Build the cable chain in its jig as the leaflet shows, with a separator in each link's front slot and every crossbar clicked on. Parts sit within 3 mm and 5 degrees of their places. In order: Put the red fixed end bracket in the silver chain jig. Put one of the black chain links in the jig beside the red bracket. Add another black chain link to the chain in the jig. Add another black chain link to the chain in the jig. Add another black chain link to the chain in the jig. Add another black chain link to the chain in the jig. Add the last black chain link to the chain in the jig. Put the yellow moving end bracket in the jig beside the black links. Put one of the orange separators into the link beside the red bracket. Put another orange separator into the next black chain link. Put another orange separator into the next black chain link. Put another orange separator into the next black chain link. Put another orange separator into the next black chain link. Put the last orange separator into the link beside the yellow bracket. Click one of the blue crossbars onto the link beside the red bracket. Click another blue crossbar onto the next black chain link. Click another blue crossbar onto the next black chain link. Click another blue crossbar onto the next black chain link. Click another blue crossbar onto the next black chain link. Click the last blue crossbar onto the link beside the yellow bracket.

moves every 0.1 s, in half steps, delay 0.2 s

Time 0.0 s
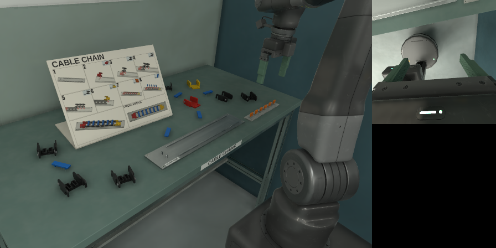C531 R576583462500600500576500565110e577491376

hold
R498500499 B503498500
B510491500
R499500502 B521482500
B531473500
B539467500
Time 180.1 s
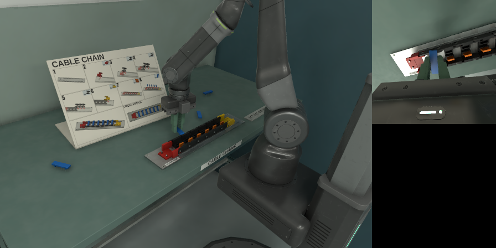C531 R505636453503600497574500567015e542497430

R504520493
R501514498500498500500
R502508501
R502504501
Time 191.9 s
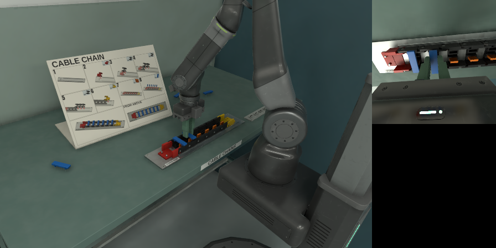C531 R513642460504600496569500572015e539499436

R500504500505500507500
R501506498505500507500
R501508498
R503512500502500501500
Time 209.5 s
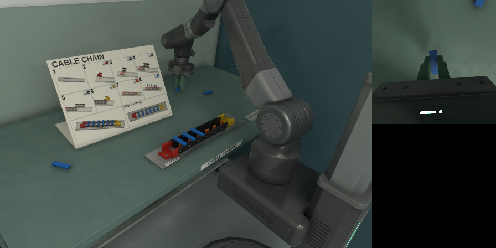C531 R505636554499600500591501459015e534523485

R534482385497450500500
R536492379497448500500
R536498379497448500500
R538500380496448499500
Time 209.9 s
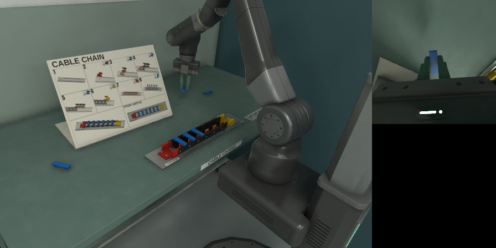C531 R511632534500600499599500489015e541510470

R539500379497448497500
R539498379498448499500
R538498380497448500500
R535500383496450499500
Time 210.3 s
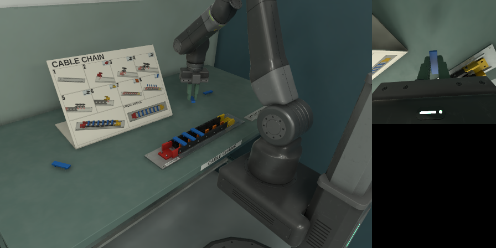C531 R519632508501600497596500527015e547501455

R532506396497452497500
R529512412498456499500
R521520434497466500500
R514526455497476500500
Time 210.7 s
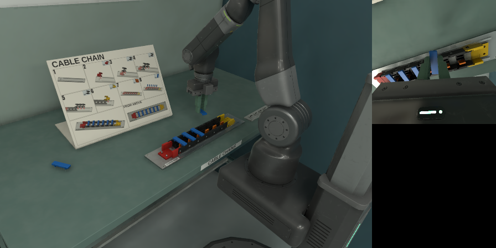C531 R526633485503600497580499560015e552496443

R508528475498486499500
R503524490
R501516498
R501508498
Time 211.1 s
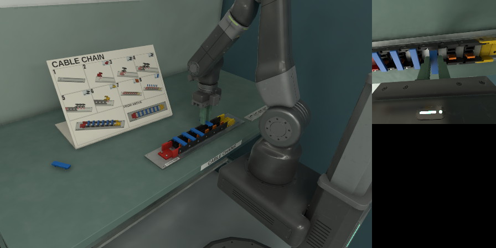C531 R529638476504600496569500572015e548497444

R501504498
hold
hold
hold
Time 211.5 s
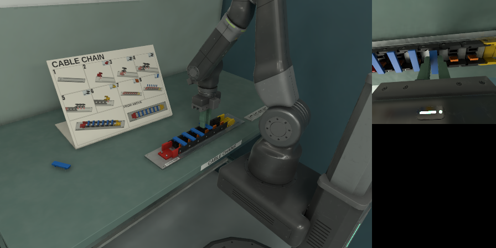C531 R529640476504600496569500572015e547498445

R502502501
R502508501
R502508501
R500506500
R499504502503500503500
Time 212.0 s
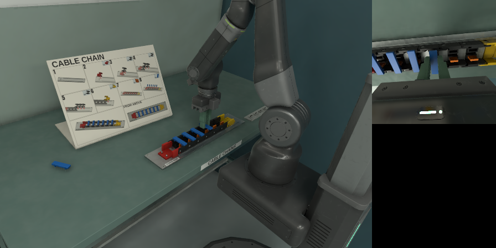C531 R529641476504600496569500572015e545499446

hold
R500504500503500505500
R501506498505500507500
R501508498
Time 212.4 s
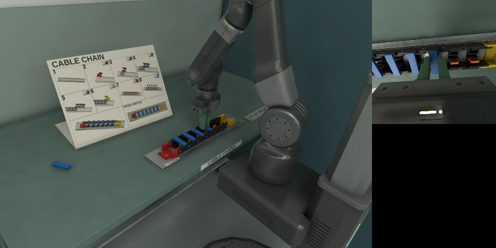C531 R529642477503600498569500572015e545499446

R501512498502500501500
R501514498
R501516498
hold
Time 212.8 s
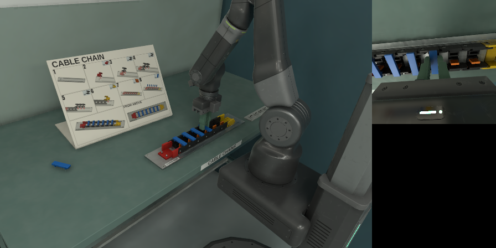C531 R529643477500600500569500572015e545499446

hold
R501508498
R500502497500500500517
hold
R501500498
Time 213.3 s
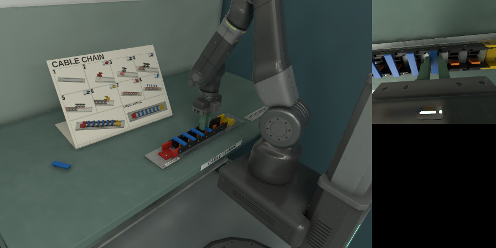C531 R529643477500600500569500572015e545499446

hold
hold
R500500500
hold
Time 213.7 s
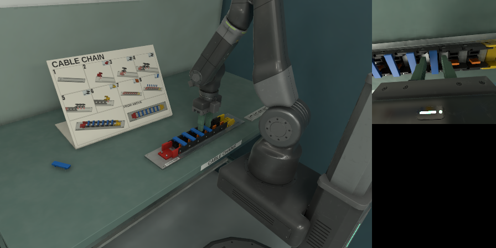C531 R529643476500600500569500572032e545499446

hold
hold
R501490498
R500480500
R502464504500498500500
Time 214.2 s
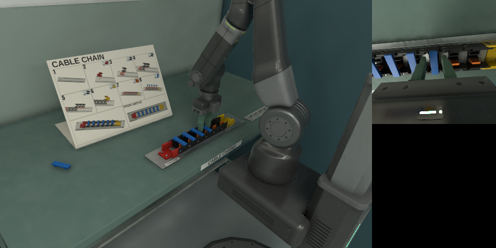C531 R529642477500600500569500572032e546498445

R504454511500494500500
R504458529500486500500
R505468554500478500500
R510482581500466500500
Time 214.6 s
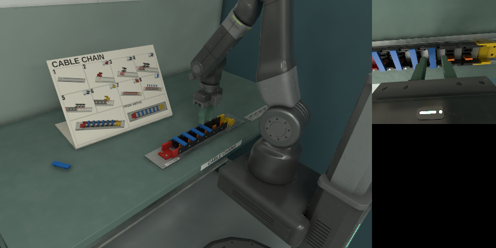C531 R529634480500600500565500576032e554495441

R513494602500456500500
R515500617500450500500
R514500624501448498500
R515500625503446500500
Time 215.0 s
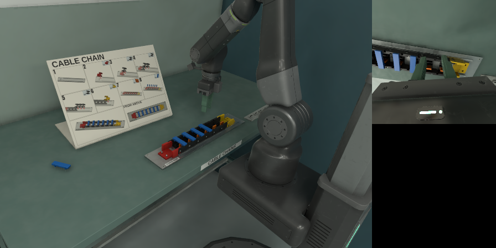C531 R531632500499600499540501592032e553498451

R515500625503446500500
R515500625501446498500
R514502624501446498500
R514506624502446501500
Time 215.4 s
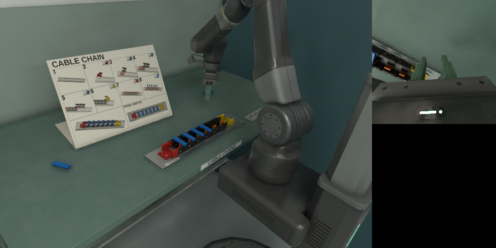C531 R534632530500600499496501600032e551504468

R515510622502446501500
R515518617503448500500
R513526610503448500500
R511526593503454500500
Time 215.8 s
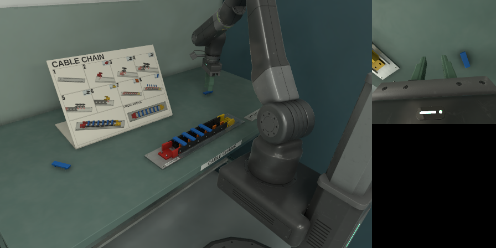C531 R537634553500600499463500593032e551515485

R509522570501462498500
R506514546500474500500
R502508528502484501500
R501502511
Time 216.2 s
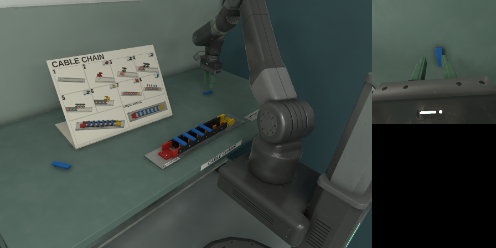C531 R539639570500600499438501578032e550526496

hold
hold
R500500497
hold
hold
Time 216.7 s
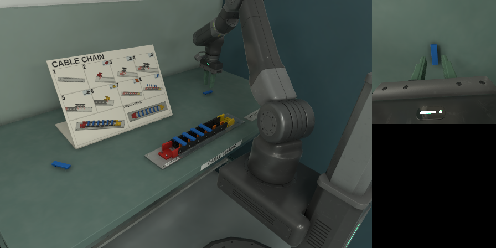C531 R539640572500600500436500577032e550527497

R498498496
hold
hold
hold
R501504498
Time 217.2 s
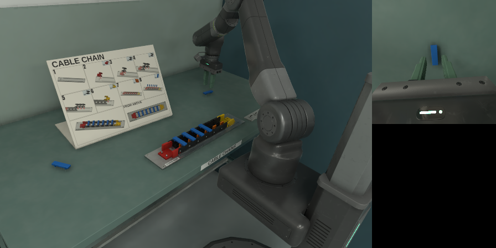C531 R538640571500600500436500577032e550527497

R500510500
R500520500
R498524499
R500528497
